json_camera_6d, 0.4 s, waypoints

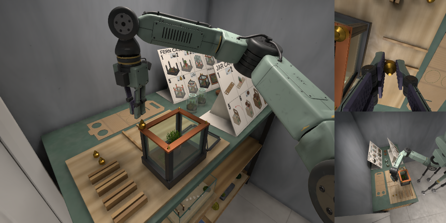R -100 -5 521, 1 84 54, -86 -27 44, 17. Base. Camera 444, -1 -85 -53
{"arm": {"position": [-0.100, -0.005, 0.521], "rotation": [-0.514, 0.464, -0.721, -0.858, -0.266, 0.440], "gripper": 0.017}, "base": [0.000, 0.000, 0.000]}

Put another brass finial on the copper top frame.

{"arm": {"position": [-0.030, -0.030, 0.518], "rotation": [0.330, 0.500, -0.801, -0.944, 0.190, -0.271], "gripper": 0.000}, "base": [0.000, 0.000, 0.000]}
